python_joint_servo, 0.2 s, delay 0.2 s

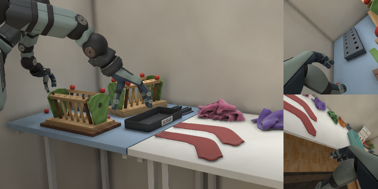R joints 164 49 12 111 39 -7 -42, 504 -358 252, -1 0 -100, 100 0 -1, 81, tips 13 -10 103, 18 89 104, 3 90 105, -11 90 102. L joints 136 15 -65 137 -34 43 7, 300 543 156, 19 16 -97, -47 -85 -24, 52, tips 13 -7 104, 20 -72 105, 5 -72 105, -8 -34 55. Torso joints 723. Base. Camera 259 -1486 531, 23 95 -21, 97 -25 -4
right.servo_j([2.859, 0.862, 0.215, 1.935, 0.673, -0.124, -0.730])
right.gripper.move(0.081)
right.move_thumb(0.013, -0.010, 0.103)
right.move_index(0.018, 0.089, 0.104)
right.move_middle(0.003, 0.090, 0.105)
right.move_ring(-0.011, 0.090, 0.102)
left.servo_j([2.368, 0.255, -1.138, 2.385, -0.586, 0.746, 0.129])
left.gripper.move(0.052)
left.move_thumb(0.013, -0.007, 0.104)
left.move_index(0.020, -0.072, 0.105)
left.move_middle(0.005, -0.072, 0.105)
left.move_ring(-0.008, -0.034, 0.055)
torso.move(0.723)
base.move(0.000, 0.000, 0.000)

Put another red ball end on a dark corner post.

right.servo_j([2.860, 0.863, 0.214, 1.937, 0.674, -0.123, -0.729])
left.servo_j([2.207, 0.107, -1.009, 2.236, -0.163, 0.404, 1.023])
left.move_thumb(0.013, -0.006, 0.104)
left.move_index(0.020, -0.071, 0.105)
left.move_middle(0.005, -0.071, 0.105)
left.move_ring(-0.008, -0.034, 0.056)
